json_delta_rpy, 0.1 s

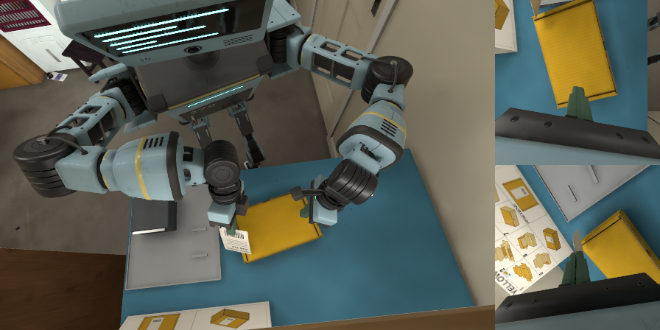R 540 -89 194, 45 -20 -87, -71 52 -48, 0. L 565 107 135, -1 -34 -94, -84 51 -18, 0. Base. Camera 647 -31 798, -38 6 -92, 36 93 -9

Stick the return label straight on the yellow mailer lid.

{"right": {"position": {"x": 4.2, "y": 12.3, "z": -0.3}, "rotation": {"roll": -2.8, "pitch": -2.0, "yaw": 6.0}}, "left": {"position": {"x": 1.1, "y": 0.0, "z": 0.1}, "rotation": {"roll": -0.6, "pitch": 1.4, "yaw": 3.6}}}
